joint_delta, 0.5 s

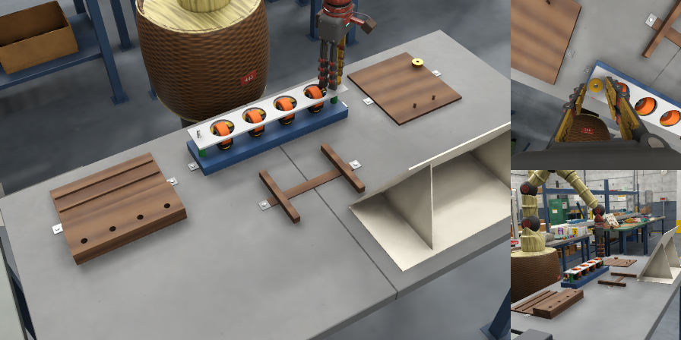R joints -3 3 36 103 0 37 168, 504 26 113, 0 0 -100, 26 -97 0, 41. Torso joints 255. Camera 1237 -832 992, -53 43 -73, 67 74 -5

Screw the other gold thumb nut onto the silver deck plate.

R466484476494501544396500
